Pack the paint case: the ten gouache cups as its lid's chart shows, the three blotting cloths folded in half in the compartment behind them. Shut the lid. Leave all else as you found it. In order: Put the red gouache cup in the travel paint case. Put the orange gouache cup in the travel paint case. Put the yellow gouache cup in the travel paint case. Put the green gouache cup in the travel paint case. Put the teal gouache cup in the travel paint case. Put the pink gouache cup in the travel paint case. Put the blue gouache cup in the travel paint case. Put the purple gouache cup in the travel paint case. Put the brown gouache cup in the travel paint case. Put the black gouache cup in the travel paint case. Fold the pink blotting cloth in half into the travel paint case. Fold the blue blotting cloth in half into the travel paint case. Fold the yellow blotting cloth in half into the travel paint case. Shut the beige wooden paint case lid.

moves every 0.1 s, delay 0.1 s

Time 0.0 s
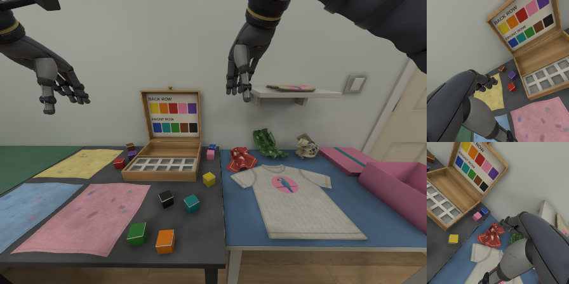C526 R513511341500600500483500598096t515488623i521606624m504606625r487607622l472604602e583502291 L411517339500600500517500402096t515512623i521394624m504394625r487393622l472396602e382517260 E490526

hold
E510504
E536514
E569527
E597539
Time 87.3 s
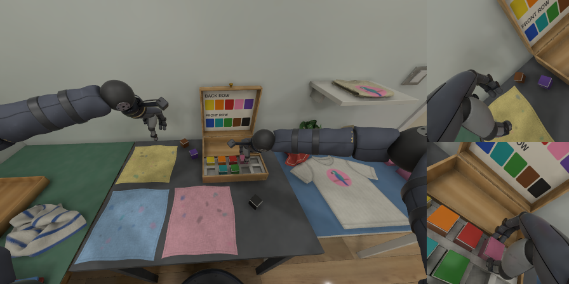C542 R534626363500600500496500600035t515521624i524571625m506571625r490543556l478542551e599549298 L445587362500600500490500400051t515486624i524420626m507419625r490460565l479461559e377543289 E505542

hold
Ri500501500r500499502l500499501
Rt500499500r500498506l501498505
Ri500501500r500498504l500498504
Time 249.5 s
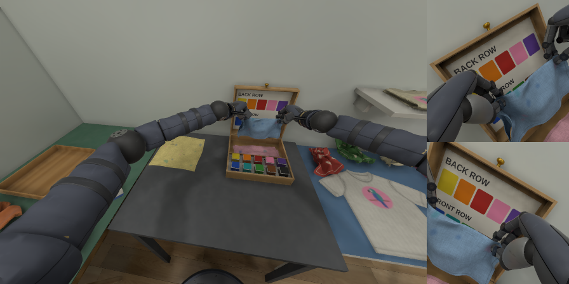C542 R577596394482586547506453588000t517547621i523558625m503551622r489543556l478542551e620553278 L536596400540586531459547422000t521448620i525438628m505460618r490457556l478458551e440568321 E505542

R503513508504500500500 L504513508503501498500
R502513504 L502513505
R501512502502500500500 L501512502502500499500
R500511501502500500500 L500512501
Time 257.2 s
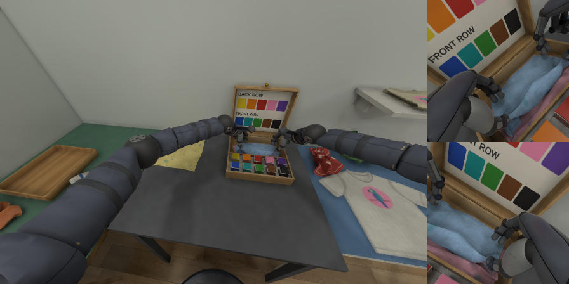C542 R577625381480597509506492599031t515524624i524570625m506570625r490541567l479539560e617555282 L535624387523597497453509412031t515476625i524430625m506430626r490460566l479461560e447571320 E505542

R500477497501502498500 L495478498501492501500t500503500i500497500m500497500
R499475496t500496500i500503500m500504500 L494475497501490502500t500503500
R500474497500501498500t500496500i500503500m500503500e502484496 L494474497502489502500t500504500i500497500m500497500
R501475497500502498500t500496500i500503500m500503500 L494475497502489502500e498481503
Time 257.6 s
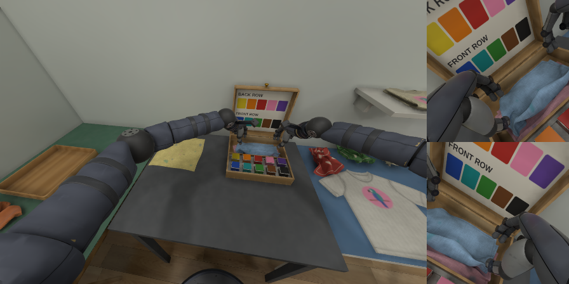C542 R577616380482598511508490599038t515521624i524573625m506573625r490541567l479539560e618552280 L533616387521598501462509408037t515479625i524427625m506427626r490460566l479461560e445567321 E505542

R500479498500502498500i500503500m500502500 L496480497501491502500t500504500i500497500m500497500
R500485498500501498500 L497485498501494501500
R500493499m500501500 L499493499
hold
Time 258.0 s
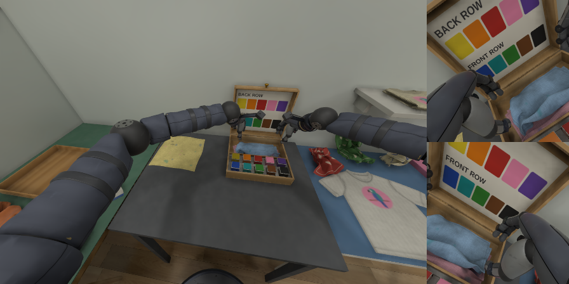C542 R577607379485598511510490599044t515517624i524577625m506576625r490541567l479539560e619547279 L531607386518598506474511404044t515483625i524424625m506424626r490460566l479461560e444561322 E505542

hold
L500500500
R499500499 L499499500i500499500m500499500
R495500500 L495499500
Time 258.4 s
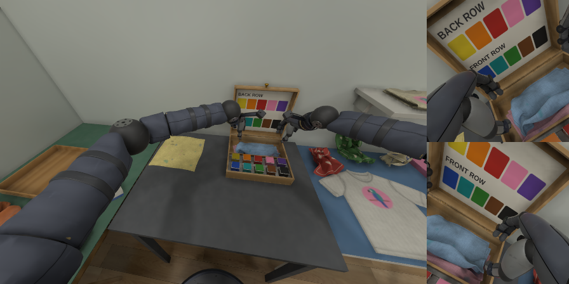C542 R577607379486598511510490599045t515517624i524577625m506577625r490541567l479539560e619546279 L531606386518598506475511404045t515483625i524423625m506423626r490460566l479461560e444560322 E505542

R488500500t500498500i500501500m500501500 L488500500499499500500t500501500i500498500m500498500
R477500501 L477501501
R467500502499501500500t500497500i500502500m500503500 L467500502t500502500i500498500m500498500
R458499502m500502500 L458500503499500501500e465498497
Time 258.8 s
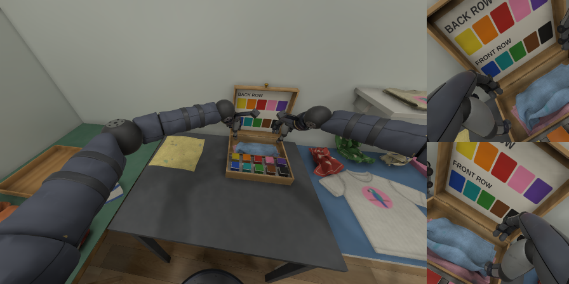C542 R568607380485598511510491599048t514515624i524578625m506578625r490541567l479539560e615546283 L522606386518598506476510404048t515484625i524421625m506421626r490460566l479461560e435561322 E505542

R453499502499500500500t500497500i500503500m500503500 L453500503498499501500t500503500i500498500m500498500e463497495
R451499502499500500500 L452500504e462497493
R452500503t501497500i500503500m500503500 L452500503498499500500t500503500i500497500m500497500
R452501503498501500500 L452500503
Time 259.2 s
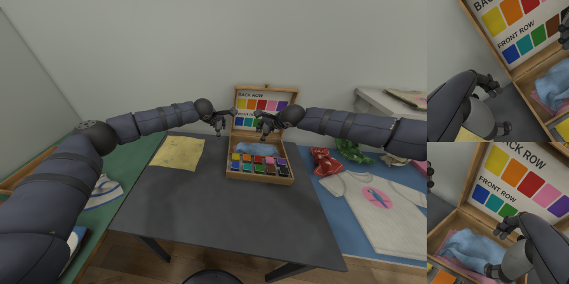C542 R550607380486598510510492599053t514513624i524581625m506581625r490541567l479539560e609545290 L504607388517598504477508403052t514487625i524420625m506419626r490460566l479461560e423560320 E505542

R452500502t500498500i500502500m500502500 L452500503498499500500t501503500i500497500m500497500
R452501502499500500500 L452502503
R452502503499500500500t500499500i500502500m500501500 L452502504e468498485
R452505503t500499500m500501500 L453505504499500501500
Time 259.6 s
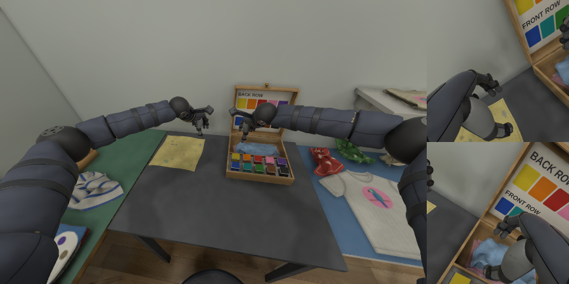C542 R527607382486599507511494599058t515510624i524583625m506583625r490541567l479539560e592545302 L481607389517598503478506403059t515490625i524417625m506416626r490460566l479461560e404560313 E505542

R453508503499501501500 L453507504498500501500
R454510504 L453511505
R454512505499500500500 L454513506
R454513505 L455514505499500500500
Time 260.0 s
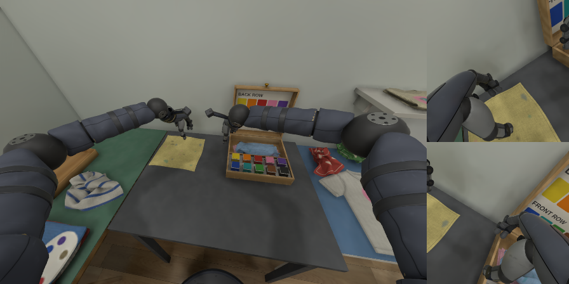C542 R507611384485599506512496599059t515510624i524584625m506584625r490541567l479539560e575548308 L461611392516599501478504403059t515490625i524416625m506416626r490460566l479461560e394562307 E505542

R454515504499500500500 L455514505e484501488
R455515505 L454515505e485501488
R456514505 L455513506499500500500e488505489
R459512504500501500500 L459513505
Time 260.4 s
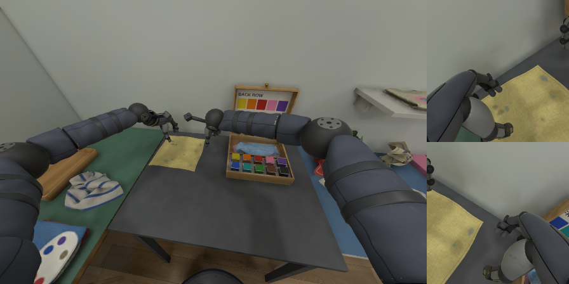C542 R489617386485599504512498599059t515510624i524584625m506584625r490541567l479539560e560553311 L443617394516599500478503403059t515490625i524416625m506416626r490460566l479461560e389563302 E505542

R465511503e464526497 L466511504
R476507502e475527497 L476508503500501501500
R487506501e485516497 L486505502
R495502501 L495501500
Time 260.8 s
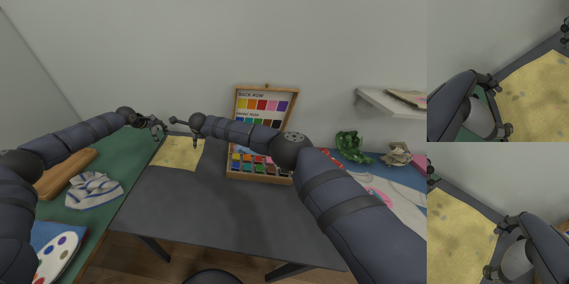C542 R476621387485599504513498599059t515510624i524584625m506584625r490541567l479539560e545562311 L430621395516599499477503403059t515490625i524416625m506416626r490460566l479461560e386565299 E505542

R499500500500500501500
L500499500
R500500500
hold
L500501500
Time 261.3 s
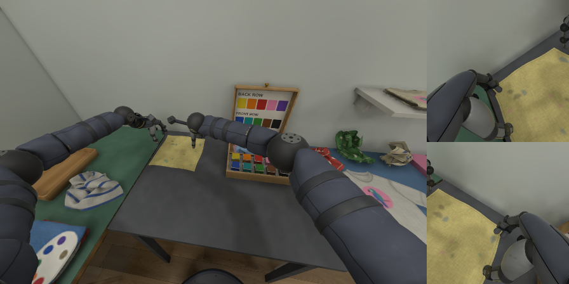C542 R475621387485599504513498599059t515510624i524584625m506584625r490541567l479539560e543563310 L429621396516599499477502403059t515490625i524416625m506416626r490460566l479461560e386565299 E505542

R501503500 L500503499
R501507499e499509500 L501506499
R501513499e500515498 L501512499
R501517499e499515498 L501518499
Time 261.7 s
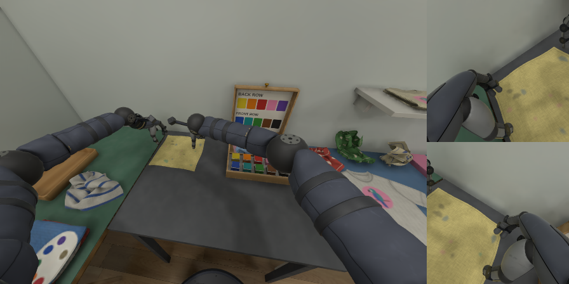C542 R475623387485599504513498599059t515510624i524584625m506584625r490541567l479539560e542565310 L429623395516599499477502403059t515490625i524416625m506416626r490460566l479461560e386566299 E505542

R501520499 L500521499
R500521499 L500521499
R500521499 L501522499
R501521498 L501520499
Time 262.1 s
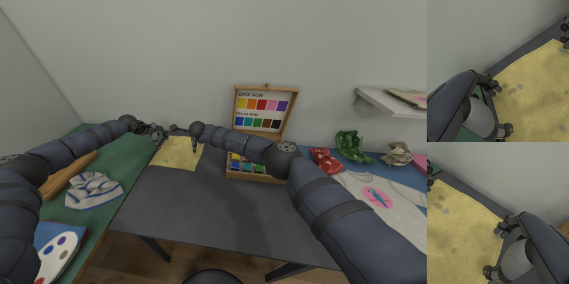C542 R475631387485599504513498599059t515510624i524584625m506584625r490541567l479539560e542571309 L429631395516599499477502403059t515490625i524416625m506416626r490460566l479461560e387569299 E505542

R501516499 L501516499
R500511499 L501511499
R499507499 L500507500
R500505500 L500504500
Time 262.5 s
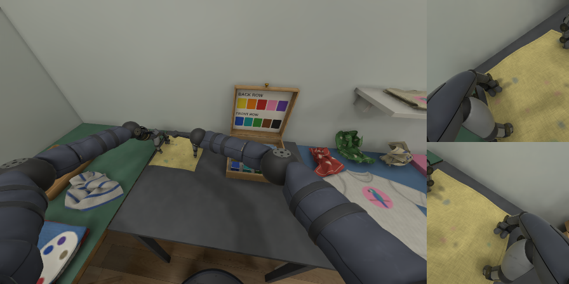C542 R476639386485599504513498599059t515510624i524584625m506584625r490541567l479539560e540574308 L430639395516599499477502403059t515490625i524416625m506416626r490460566l479461560e388573299 E505542

R500504500 L500504499
R500505500 L500505500t499500500
L500505500
hold
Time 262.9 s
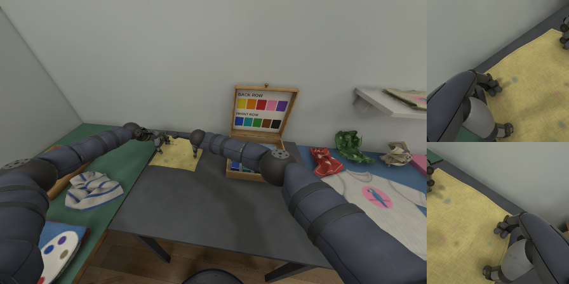C542 R475639387484599504513498599059t515510624i524584625m506584625r490541567l479539560e540575308 L429639395516599499477503403059t515490625i524416625m506416626r490460566l479461560e388573300 E505542

Rm500500501
hold
Rt500501500
Rt500507500i499497500m500497500r500500499l500500499 Lt500493500i499504500m500504500r500499499l500500499
Rt501513499i499494500m500495499r500500497l500500497 Lt500486499i499507500m500507499r500500497l500500497
Rt501517499i499492500m500492499l501500497 Lt501481498i499509499m500510498
Rr500500497 Lt501483498r500500497l501500497
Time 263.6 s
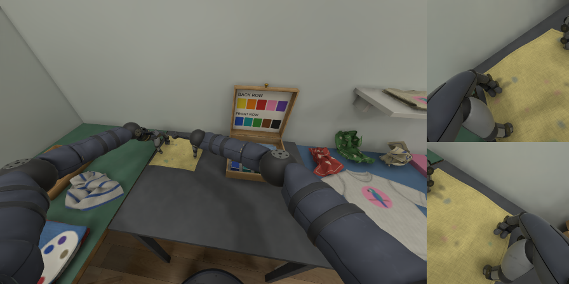C542 R475639387484599504513498599053t515513624i523580625m506582624r490540565l479539558e540575309 L429639395516599499477502403052t516488625i523422625m506421625r490460564l479460558e388573300 E505542

Rt501510499i500496500m500495500r500500497l501501498 Lt500488499i500505500m500505500r500500497
Rl501500498 Lt499507501i501494501m500494502r500500502l500501502
Rt500504500l500500499 Lt498510501r500500502l500500504
Rt500498500i500502500m500501501r500500501l500500501 Lt498510500r500500502
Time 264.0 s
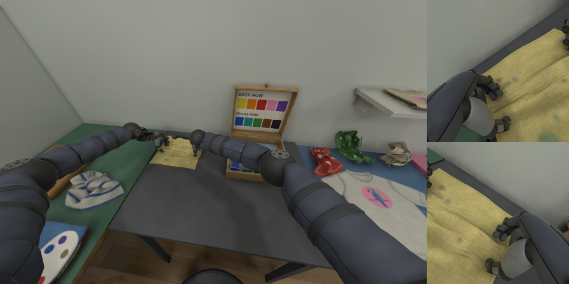C542 R475639387484599504513498599039t516521624i523575625m507576624r490540562l479540555e540575308 L429639395516599499477502403039t516480624i523425625m506425625r490460562l479461556e388573300 E505542

Rt499494500i500505500m500504501r500501503l500500504 Lt498510500m500496500r500500502
Rt499492500m500505501r500500504 L500505499499500500500t498510500m500496500
Rt499491501m500506501r500500502l500500503 Lr500499501
Rt499491501m499507502r500500502 Lt499509500
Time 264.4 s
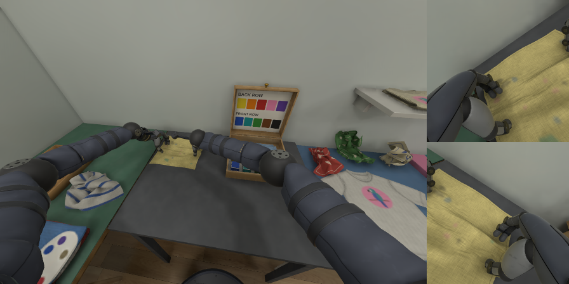C542 R475639387484599504513498599043t516520623i523579625m507575624r490541564l479539558e540575308 L430639395516599499477503403049t515484624i524420626m506420625r490460566l479460560e388573300 E505542

Rt499491501m499507502r500500501 Lt499509500
Rt499490501m499507502
hold
Rt499491500m500507501
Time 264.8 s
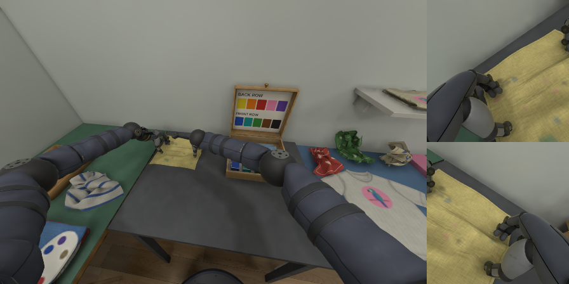C542 R475639387484599504513498599048t515516624i523580625m506578625r490540566l479539559e540575308 L430639395516599499477502403053t515487624i524420626m506419625r490460566l479460560e388573300 E505542

Rt499495500i501499500m500505501 Lt500497500i500503500m500501500
Rt499502500m500500501 Lt501486499i499507499m500506499r500500498l500500498
Rt500510499i500496500m500496500r500500498l500500499 Lt502476496i499512498m500511498r500500497
Rt501516498i499493499m500493499r500500497l500500497 Lt502475495i499511498m499512498l500500497
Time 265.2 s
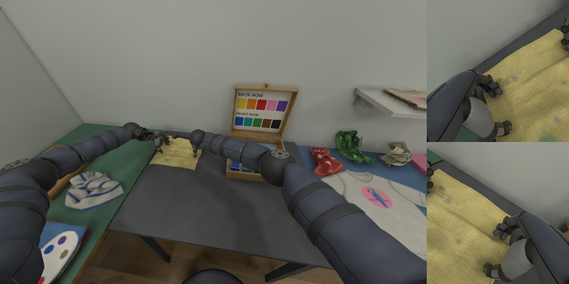C542 R475639387484599504513498599050t515514625i524579625m506579625r490540566l479539559e540575308 L430639395516599498477502403046t515485624i523425625m506422624r490460565l479460559e388573301 E505542

Rt501516497i499493499m500491498l501500497 Lt501484497r500500497
Rt500508499m500492499r500500497 Lt500498500i500503500m500505500r500500497l501500498
Rt499501500m500493500r500500497l501501498 Lt499504502m500503501l501499498
Rt499497501l500500498 Lt499505502i501500501m500501501r499500498l500500498
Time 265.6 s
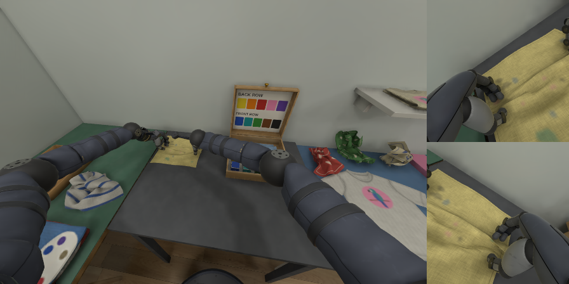C542 R475639387484599505513497599030t516529623i523571624m507576624r490540562l479539556e540575308 L430639395516599499477503403018t517465621i523434624m506430623r491460561l479460556e388573300 E505542

Rt500496501i500501500m500496500r499500500l500500499 Lt499507502i501497501m500500501r499500500l501500500
Rt500492501i501503501m500499500r500500502l500500502 Lt499511502i500493501m500496501r500500502l501501502
Rt500491501i501505501m500500501r500500504l500500502 Lt499513502i500491501m500494502l501502503
Rt499491501m499501501r500501503 Lt499513501m500493501r500500502
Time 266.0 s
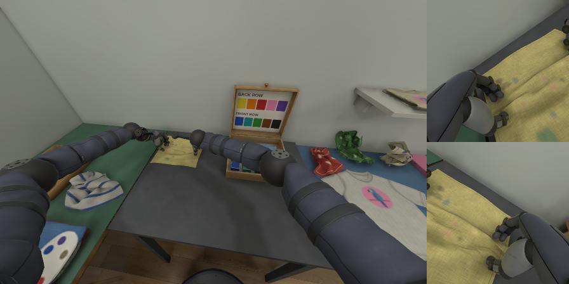C542 R475639387485599505513497599035t516524623i524573625m507576624r490540562l479540556e540575308 L430639395516599499477503403027t516471623i523429625m506429624r490460562l479461556e388574300 E505542

Rt499492501r500500502l500500502 Lt499514501m500493501r500500502l500500502
Rt499493501r500500502 Lt499513501m500494501r500500502
Rt499493501l500500502 Lt499512501r500500502
Rt500497501i500498500m500498501l500499502 Lt499505501i500501500r500500502l500500501
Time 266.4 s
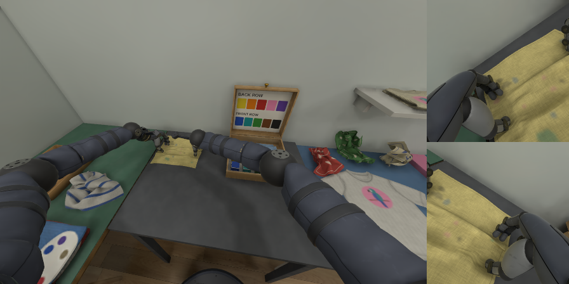C542 R475639387484599505513497599041t515520624i524576625m506577625r490540566l479540558e540575308 L430639395516599499477503403041t515480624i524424626m506424625r490460564l479461559e388573300 E505542

Rt500503500m500499500l500499501 Li500502500m500501501
Rt500509498i499496499m500496499r500500497l501500498 Lt500497500m500501500
Rt500511498i499495499m500495499 Lt500491499i500504499m500504499r500499498l500499498
Rt500508499i500497500r500500497l501501497 Lt501487498i500506499m500506499r500500497l501500497
Rt501508499i500496500m499492499r500500497l501500498 Lt501480496i499509499m500510498l501500497
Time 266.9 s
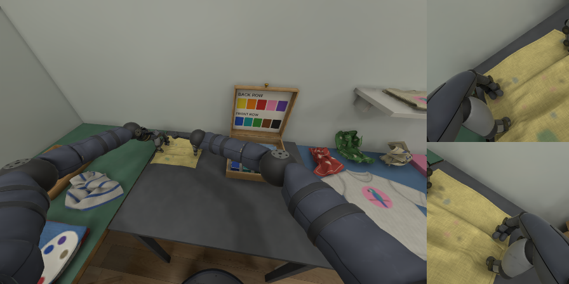C542 R475639387484599505513497599032t515527623i523572625m507577625r490540564l479539558e540575308 L430639395516599499477502403039t515480624i524427625m506424625r490460565l479461559e388573300 E505542

Rt501509498i500495500m499490499r500500497l500500498 Lt501477494i499509498m500510498r499500497l501500497
Rt501513496i499492498m499488498r500500497l500500498 Lt501483495i499509498m500511498r499500497
Rt500508498r500500497l500500498 Lt500495499i500505499m500507499r500500497l500500498
Rt500507498i500495499m500490498l500501498 Lt500502502r500499497l500500498
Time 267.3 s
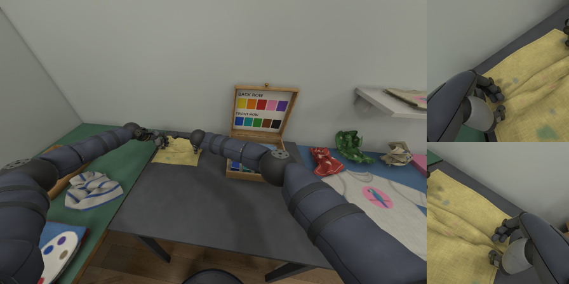C542 R475639387485599505513497599016t516538621i523566624m506572624r490540561l479540555e540575308 L430639395516599499477503403006t517457619i523438623m506433623r490460561l479461555e388573300 E505542

Rt500501500i500498500m500494499r500501497l500501498 Lt499507503i500499501m500502501l500500498
Rt500504499i500496500m500493499l500501498 Lt499507503m500501501r500499497l500499498
Rt500502500i500498500 Lt499506502i501498501r500499498
Rt501508497i500495499m499491498r499501499l500501499 Lt500501501i500501501m500502501l500499499
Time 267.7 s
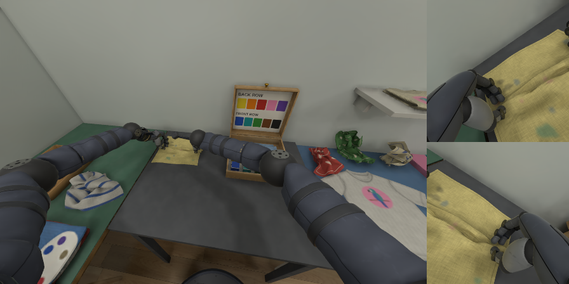C542 R475640387485599505513497599006t516543620i523561623m506567623r490541557l479541552e540575308 L430639395516599499477503403009t516461621i523439624m506436623r490459558l479461553e388574300 E505542

Rt500506498 Lr499499499l500499499
Rt501510496i499494498m500490497r499501499 Lt501492498i500505499m500505499r499499500l500499500
Rt500509497m500491498r500501499 Lt501487496i499507498m499508498
Rt501516492i498489496m500488496 Lt502481491i499510496m499512495r500499500
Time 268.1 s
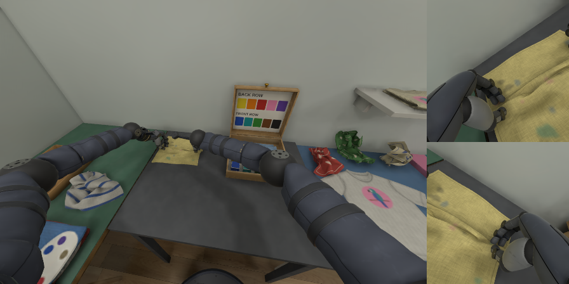C542 R475640387484599505513497599001t517546619i523559623m506563623r490542557l478542551e540575308 L430639395516599499477503403008t516461622i523440624m507436624r490458557l478459551e388573300 E505542

Rt502517492m499487496 Lt502485493i499508497m499511496
Rt502518491i499487496m499486495 Lt502483492i498511496m500511496r500499499l500499499
Rt502518490i499486495r500501500 Lt502484492i498512496m500511496
Rt502519490i498485495m499485494 Lt502483491i498513495m499512495
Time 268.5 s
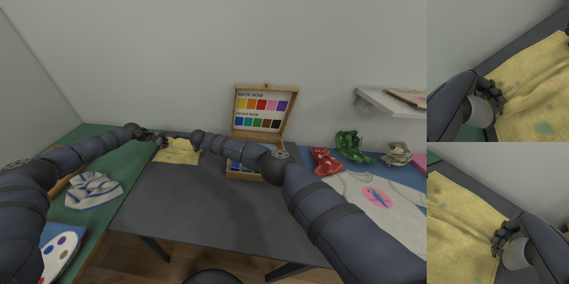C542 R475639387484599505513497599000t517547620i523560624m506561624r490542556l478542551e540575308 L430639395516599499477503403000t517451619i522443624m506442623r490457556l478458551e388574300 E505542

Rt502520490 Lt502482490i498514494m499513494
Lm499513494
Rt502521489i498484494m499485493 L499503499t502481490m499512495
Li498514494
Rm500484493 Li498515494m500512494
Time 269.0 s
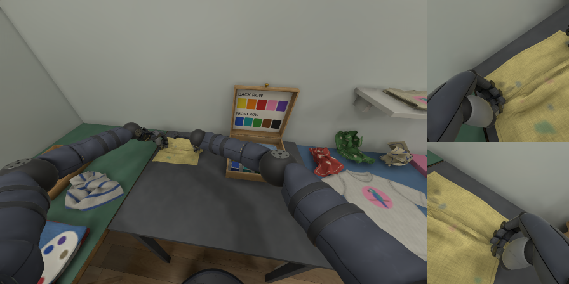C542 R475639387484599505513497599000t517547620i524559625m505561624r490543556l478542551e540575308 L430639395516599499477503403000t517450619i522444624m505445623r490457556l478458551e388574300 E505542

Rt502521488
Rt502521489i496484494 Lt502481489
Lm499512494
Rm499487494 Li498516493
R500503499t502522488i496483493
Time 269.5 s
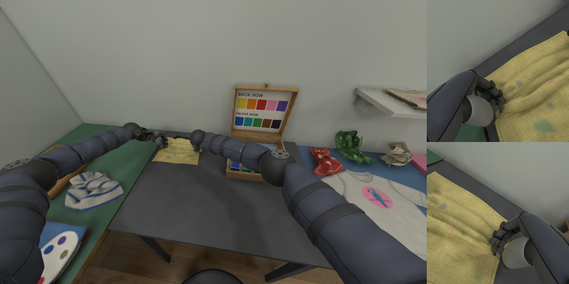C542 R475639387484599505513497599000t517548620i525558625m507557623r490543556l478542551e540575308 L430639395516599499477503403000t518450619i524444624m506445623r490457556l478458551e388574300 E505542

R500502499 L500502499t502480489i497515494
R500500499m498486494 L500500499
R500497499 L500497499m499512494
R500494499 L500494499500500500500i495515494
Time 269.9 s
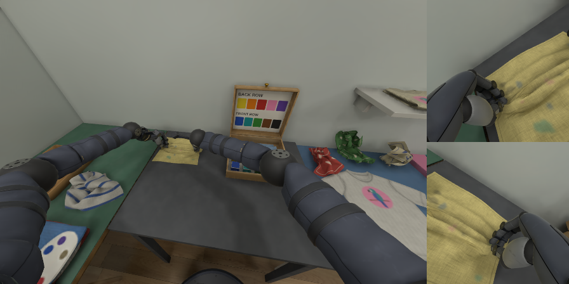C542 R475639386485599504513498599000t517548621i524558625m507556624r490543556l478542551e540574308 L430639395516599498477502403000t517447619i525445625m505450621r490457556l478458551e388573300 E505542

R501492499t502520490i496484494m498488494 L500492499t502482490
R501489500t501513494i497488496m498492496r500500499l500500499 L500489499t502491496i496511496m501500501r500500499
R501486500501500500500t500506498i498491497m499495498 L501486499501500500500t502490495i496511495m501500501
R502484499 L502484499t502487493i496514494m500502500e496490499
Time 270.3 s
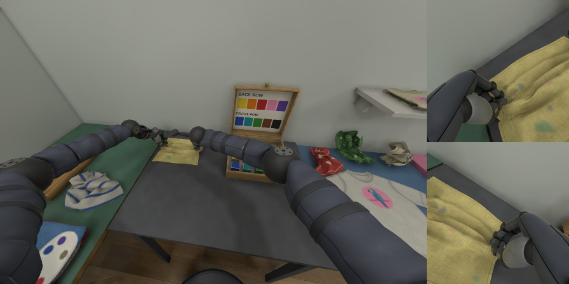C542 R476634386485599504513498599000t516548621i524558626m506555624r490543556l478542551e542572309 L430634394516599499477503403000t517445618i525446625m505455618r490457556l478458551e387571299 E505542

R502483498 L503483498t502483490i495516493m500503500
R503482498501500500500t500507497 L504482498501500500500m500503499
R503483498 L503483498
R503486499 L503485499t503486492m500500501r500499499l500500499
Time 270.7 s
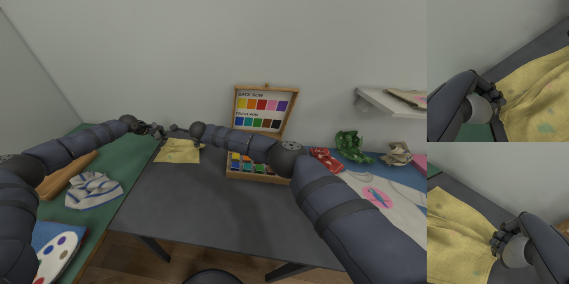C542 R476628386485599506513496599000t517547621i524558626m506555624r490543555l478542550e545569310 L431628394516599500477504403000t515445619i522446625m505458617r490457555l478458551e385568298 E505542

R502490499 L502490499t502494496i500511496m499496504r500499498l500499498
R501495499 L501494499t501502499i501507498m499492506r500499498
R500498500 Lt499510503i501501501m499489508r500499498l500499498
Lt498512503i500499501m499488507r500500501l501501501
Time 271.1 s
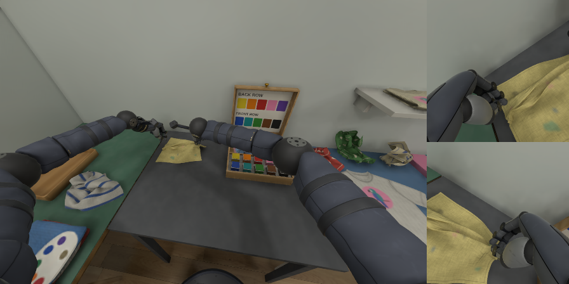C542 R477624385485599506513496599000t517547621i524558626m506555624r490543555l478542550e547566310 L432624393516599500477504403000t516447618i525446626m505457619r490456554l477457549e385566298 E505542

Li500500501r500501503l501502503
Lr500502505l501502504
Ll501501504
L501501500t498506501i500499499m499497501r500501502l501501503
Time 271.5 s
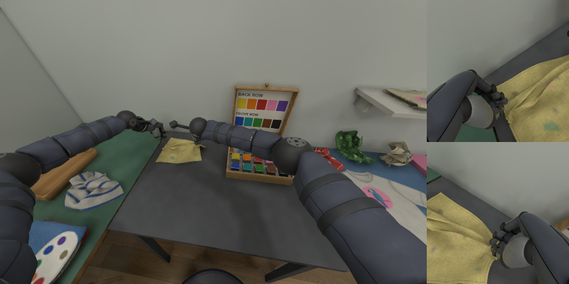C542 R477624385485599506513496599000t517547621i524558626m506555624r490543555l478542550e547566310 L432624393516599500477504403000t515455621i525446627m504447625r490458558l478459552e385566298 E505542

Lt499510502i500490501m500493501r500502503l501501504
L502502501t500517502i501485501m501487501r500503504l500500503
L503503501500499500500t501517502i500486500m502487501r500501506l500500503
L503503501499499500500t501511501i499493499m502491500
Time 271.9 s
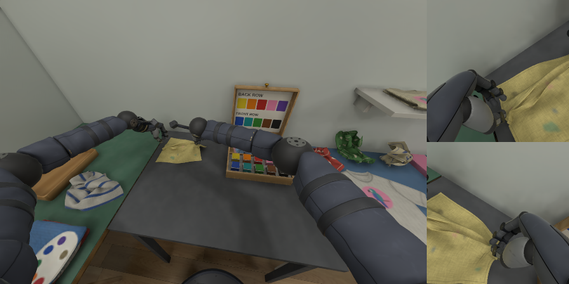C542 R477624385485599506513496599000t517547621i524558626m506555624r490543555l478542550e547566310 L432625394516599500477504403018t514469623i526435627m504436626r490461562l478460556e385567298 E505542

L503503501499499500500i499497499r500499503l500500502
L503503501
L503503500499499500500t501500501i499500499m501500499l500501501
L503503500
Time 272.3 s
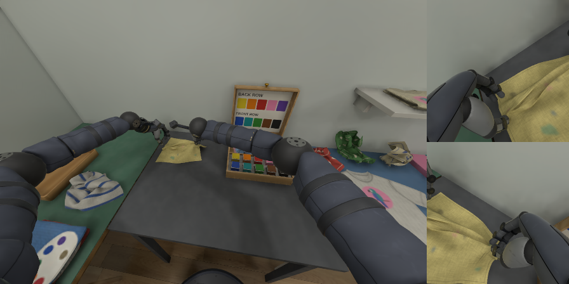C542 R477624385485599506513496599000t517547621i524558626m506555624r490543555l478542550e547566310 L434626394516599499479502402031t514477624i524430626m506430626r490460566l478460559e386567299 E505542

L503504500499499500500
L503506500l501500501
L502508501
L502508501
